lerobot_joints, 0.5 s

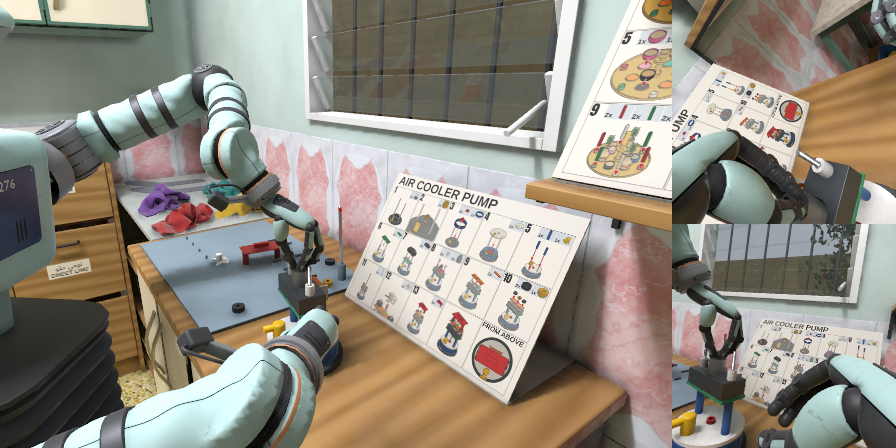R joints 54 40 -23 72 138 -79 -1, 568 -114 163, -29 69 -66, 65 65 39, 12, tips 13 27 105, 18 51 106, 4 52 105. L joints 114 51 -100 108 89 -76 109, 537 78 183, 2 3 -100, -100 2 -2, 3, tips 12 -32 104, 18 -43 105, 4 -51 105. Torso joints 248. Base. Camera 647 -561 464, -7 95 -32, 100 7 -1
{"right_j1.pos": 53.6, "right_j2.pos": 39.9, "right_j3.pos": -23.4, "right_j4.pos": 71.7, "right_j5.pos": 137.8, "right_j6.pos": -78.6, "right_j7.pos": -1.3, "right_grip.pos": 15, "right_thumb_x.pos": 12.6, "right_thumb_y.pos": 26.6, "right_thumb_z.pos": 104.7, "right_index_x.pos": 18.0, "right_index_y.pos": 51.4, "right_index_z.pos": 105.7, "right_middle_x.pos": 3.7, "right_middle_y.pos": 51.6, "right_middle_z.pos": 105.1, "left_j1.pos": 114.5, "left_j2.pos": 51.2, "left_j3.pos": -99.9, "left_j4.pos": 107.6, "left_j5.pos": 89.0, "left_j6.pos": -75.5, "left_j7.pos": 109.3, "left_grip.pos": 3, "left_thumb_x.pos": 12.4, "left_thumb_y.pos": -31.8, "left_thumb_z.pos": 104.4, "left_index_x.pos": 17.7, "left_index_y.pos": -42.6, "left_index_z.pos": 104.6, "left_middle_x.pos": 4.1, "left_middle_y.pos": -51.5, "left_middle_z.pos": 105.1, "t1.pos": 247.9, "forward.pos": 0.0, "left.pos": 0.0, "turn_left.pos": 0.0}

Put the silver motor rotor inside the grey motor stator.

{"right_j1.pos": 53.6, "right_j2.pos": 39.9, "right_j3.pos": -23.4, "right_j4.pos": 71.7, "right_j5.pos": 137.8, "right_j6.pos": -78.5, "right_j7.pos": -1.3, "right_grip.pos": 16, "right_thumb_x.pos": 12.1, "right_thumb_y.pos": 26.1, "right_thumb_z.pos": 104.4, "right_index_x.pos": 18.0, "right_index_y.pos": 51.4, "right_index_z.pos": 105.7, "right_middle_x.pos": 3.0, "right_middle_y.pos": 51.1, "right_middle_z.pos": 105.0, "left_j1.pos": 114.0, "left_j2.pos": 51.1, "left_j3.pos": -100.1, "left_j4.pos": 107.9, "left_j5.pos": 88.2, "left_j6.pos": -75.4, "left_j7.pos": 109.8, "left_grip.pos": 0, "left_thumb_x.pos": 12.0, "left_thumb_y.pos": -43.5, "left_thumb_z.pos": 100.2, "left_index_x.pos": 17.7, "left_index_y.pos": -40.6, "left_index_z.pos": 103.6, "left_middle_x.pos": 4.0, "left_middle_y.pos": -41.5, "left_middle_z.pos": 100.2, "t1.pos": 247.9, "forward.pos": 0.0, "left.pos": 0.0, "turn_left.pos": 0.0}
